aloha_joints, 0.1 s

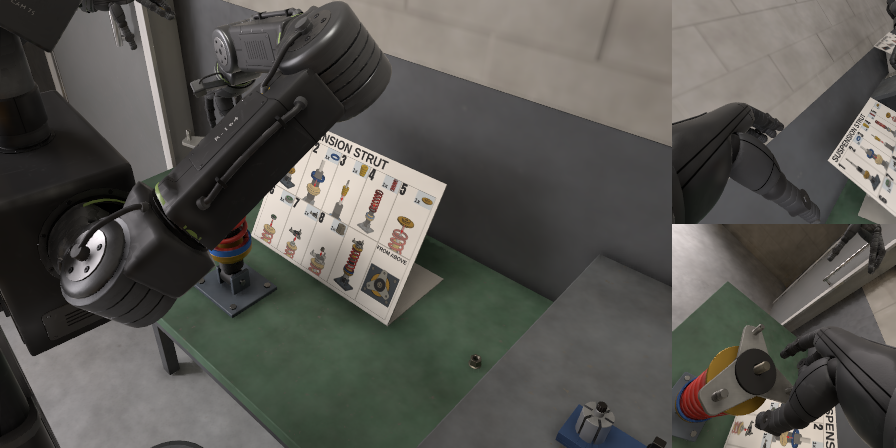R joints 127 13 -107 108 120 -36 -1, 380 128 373, 7 -1 -100, 7 100 0, 42, tips 12 3 104, 20 81 106, 4 34 54, -9 33 91, -17 31 46. L joints 127 107 -96 101 133 -65 -34, 401 451 461, 41 -43 -81, -71 41 -57, 81, tips 13 10 103, 18 -89 104, 3 -90 105, -11 -90 102, -24 -88 86. Torso joints 680. Base. Camera -37 -694 835, 51 63 -59, 78 -63 0
[2.213, 1.872, -1.668, 1.757, 2.323, -1.140, -0.595, 1.00, 0.013, 0.010, 0.103, 0.018, -0.089, 0.104, 0.003, -0.090, 0.105, -0.011, -0.090, 0.102, -0.024, -0.088, 0.086, 2.222, 0.219, -1.874, 1.878, 2.087, -0.636, -0.013, 0.52, 0.012, 0.003, 0.104, 0.020, 0.081, 0.106, 0.004, 0.034, 0.054, -0.009, 0.033, 0.091, -0.017, 0.031, 0.046, 0.680, 0.000, 0.000, 0.000]

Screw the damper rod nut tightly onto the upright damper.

[2.213, 1.871, -1.665, 1.757, 2.322, -1.142, -0.592, 1.00, 0.013, 0.010, 0.103, 0.018, -0.089, 0.104, 0.003, -0.090, 0.105, -0.011, -0.090, 0.102, -0.024, -0.088, 0.086, 2.274, 0.254, -1.843, 1.857, 2.146, -0.701, -0.009, 0.50, 0.012, 0.004, 0.104, 0.020, 0.081, 0.106, 0.004, 0.034, 0.054, -0.009, 0.033, 0.091, -0.017, 0.031, 0.046, 0.680, 0.000, 0.000, 0.000]
